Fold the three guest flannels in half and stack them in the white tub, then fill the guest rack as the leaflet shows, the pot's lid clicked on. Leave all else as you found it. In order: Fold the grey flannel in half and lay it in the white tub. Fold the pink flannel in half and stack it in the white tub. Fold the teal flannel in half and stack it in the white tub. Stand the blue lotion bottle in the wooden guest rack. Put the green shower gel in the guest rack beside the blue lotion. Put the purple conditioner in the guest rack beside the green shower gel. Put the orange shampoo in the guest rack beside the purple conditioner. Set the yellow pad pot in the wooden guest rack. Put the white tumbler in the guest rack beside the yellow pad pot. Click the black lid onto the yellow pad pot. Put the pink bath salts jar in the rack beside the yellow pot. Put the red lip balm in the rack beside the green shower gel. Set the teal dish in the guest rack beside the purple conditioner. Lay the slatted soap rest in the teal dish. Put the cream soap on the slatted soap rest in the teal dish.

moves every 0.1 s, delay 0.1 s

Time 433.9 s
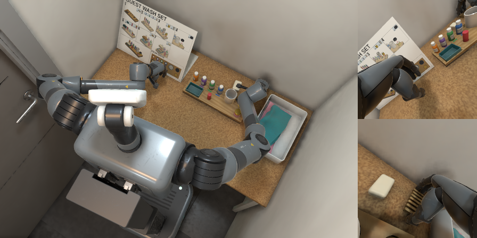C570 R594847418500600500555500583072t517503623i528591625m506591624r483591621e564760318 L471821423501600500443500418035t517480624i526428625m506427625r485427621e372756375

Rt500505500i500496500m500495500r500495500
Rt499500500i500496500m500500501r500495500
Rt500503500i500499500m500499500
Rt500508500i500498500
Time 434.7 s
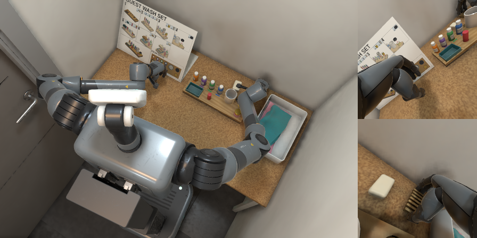C570 R594847418500600500555500583066t517507623i527589625m506589624r484584621e564760318 L471821423501600500443500418035t517480624i526428625m506427625r485427621e372756375

hold
Rt501511500
R500498500
R500494500
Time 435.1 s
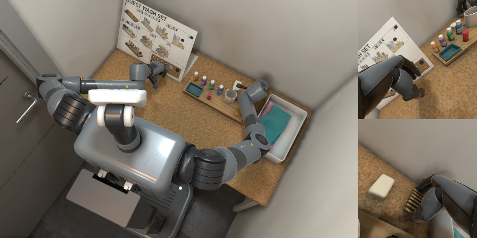C570 R594847418500600500555500583066t517507623i527589625m506589625r484583621e564760318 L471821423501600500443500418035t517480624i526428625m506427625r485427621e372756375

R500491500
R500488500
R500486500
R500485500
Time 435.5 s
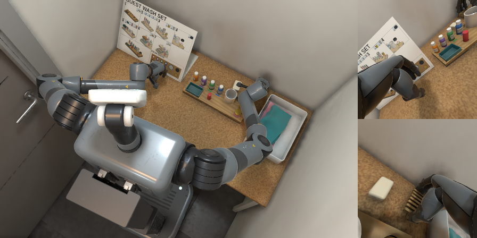C570 R594843418500600500555500583066t517507624i527589625m506589625r484582621e567759316 L471821423501600500443500418035t517480624i526428625m506427625r485427621e372756375

R500485500
R500485500
R500487500
R500491500e506493498
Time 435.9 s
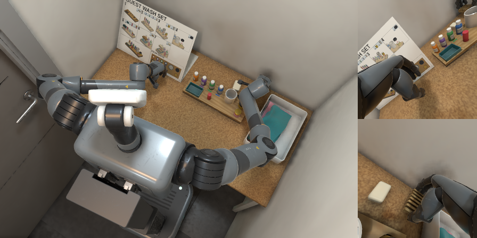C570 R594837418500600500555500583066t517507624i527589625m506589625r484582621e570757313 L471821423501600500443500418035t517480624i526428625m506427625r485427621e372756375

R500495500
hold
R500500500
hold
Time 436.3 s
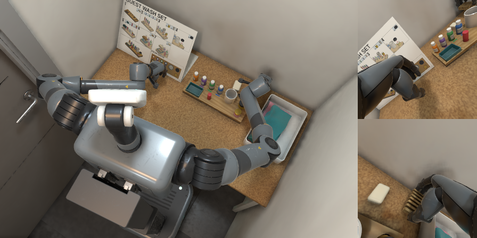C570 R594835418500600500555500583066t517507624i527589625m506589625r484582621e571755313 L471821423501600500443500418035t517480624i526428625m506427625r485427621e372756375

hold
R498494499500499500500
R496488498500498500500
R495481498500497500500
R494477497500496500500
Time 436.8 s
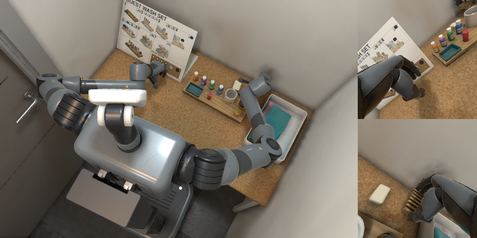C570 R593832418500600500554500584066t517507624i527589625m506589625r484582621e573753311 L471821423501600500443500418035t517480624i526428625m506427625r485427621e372756375

R491475497500494500500
R488477497500492500500
R483481498500491501500
R480488498500489501500
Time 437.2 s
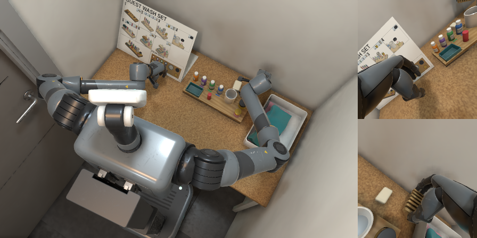C570 R589821417500600500545500589066t517507624i527589625m506589625r484582621e578749307 L471821423501600500443500418035t517480624i526428625m506427625r485427621e372756375

R477494498500487500500
R474497498500487500500
R474498499500486500500
R473499499499486501500e503493502
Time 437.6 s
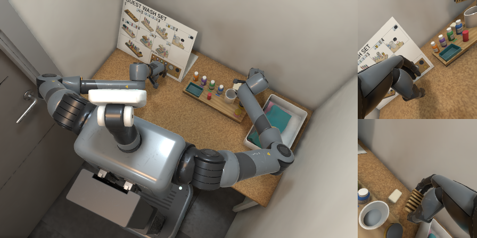C570 R578819416500600500527500596066t517507624i527589625m506589625r484582621e579747305 L471821423501600500443500418035t517480624i526428625m506427625r485427621e372756375

R473499500500486501500e503493503
R473500499500486500500t502511500
R474500498500486500500
R473498499500486501500
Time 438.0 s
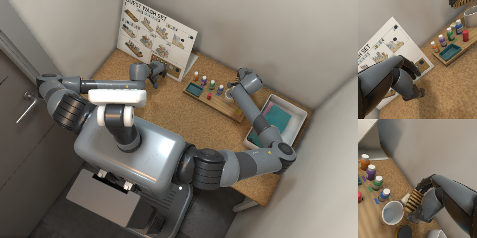C570 R566819415500600500506500600066t517507624i527589625m506589625r484582621e580745306 L471821423501600500443500418035t517480624i526428625m506427625r485427621e372756375

R473499499500486501500
R473499499500486500500
R474499499500486500500
R474500499500486500500
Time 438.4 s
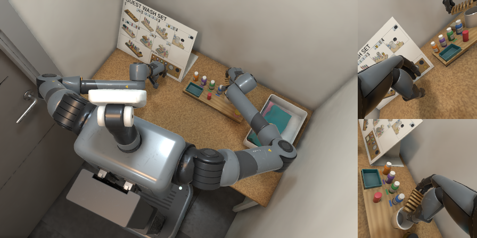C570 R555818415500600500485500599066t518507624i527589625m506589625r484582621e580743308 L471821423501600500443500418035t517480624i526428625m506427625r485427621e372756375

R475500500500486500500
R475500501500486501500
R477500502500486501500
R478501502500486500500
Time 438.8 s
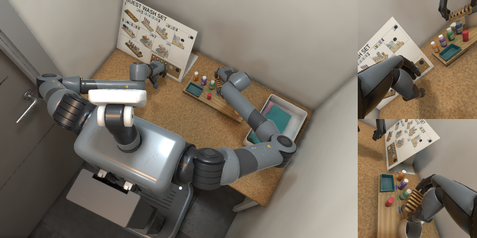C570 R545819415500600500467500594066t518507624i527589625m506589625r484582621e580742311 L471821423501600500443500418035t517480624i526428625m506427625r485427621e372756375

R478501502500486500500
R478501502499486500500
R478501502499486500500e495494517
R479501502500486500500e495494516
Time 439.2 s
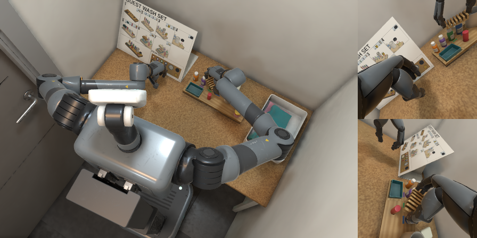C570 R534819416500600500445500584066t518507624i527589625m506589625r484582621e577740319 L471821423500600500443500418035t517480624i526428625m506427625r485427621e372756375

R479501502500486501500
R478501502500486501500
R478501502500486500500
R479502502500486500500
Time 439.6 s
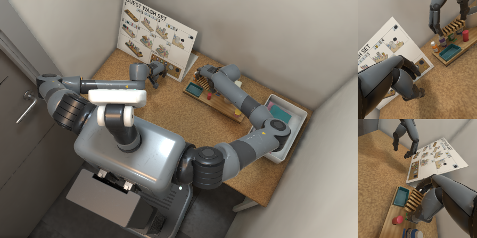C570 R525820417500600500429500570066t518507624i527589625m506589625r484582621e574739326 L471821423501600500443500418035t517480624i526428625m506427625r485427621e372756375

R482505503500488500500t500511500
R484510503500490500500
R488517503500492500500
R493522503500494500500
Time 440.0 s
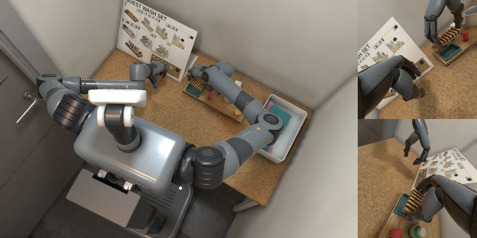C570 R517823418500600500418500557066t517506624i527589625m506589625r484582621e569742331 L471821423501600500443500417035t517480624i526428625m506427625r485427621e372756375

R496524503500496500500
R498522503500498500500
R499517502500499500500
R500511501
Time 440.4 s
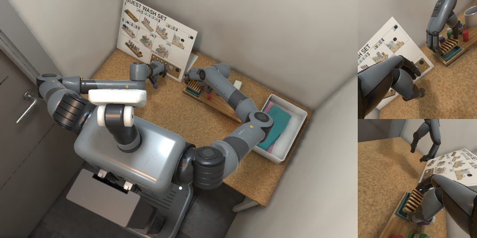C570 R516833420500600500415500552066t517506624i527589625m506589625r484582621e563748334 L471821423501600500443500418035t517480624i526428625m506427625r485427621e372756375

R500505500
R500501500
hold
R500500500
hold
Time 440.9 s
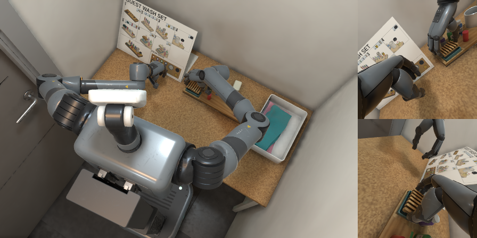C570 R516835420500600500415500552066t517506624i527589625m506589625r484582621e562748334 L471821423501600500443500418035t517480624i526428625m506427625r485427621e372756375

hold
R500501499
R501502499
R501503499500499500500
R500503500
R500503500
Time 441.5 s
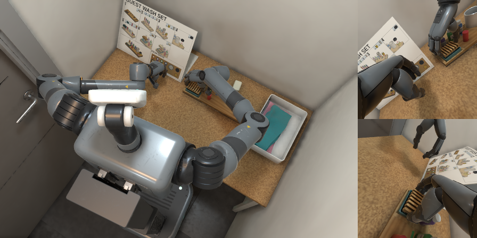C570 R516837420500600500414500551066t517506624i527589625m506589625r484582621e562749334 L471821423501600500443500418035t517480624i526428625m506427625r485427621e372756375

R500503500
R500503500
R500504500
R500504500
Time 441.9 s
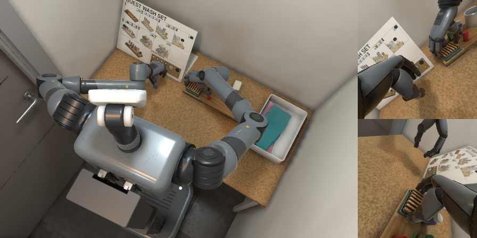C570 R516838420500600500414500551066t517506624i527589625m506589625r484582621e561750334 L471821423501600500443500418035t517480624i526428625m506427625r485427621e372756375

R500504500
R500503499
R500503499
R500503499
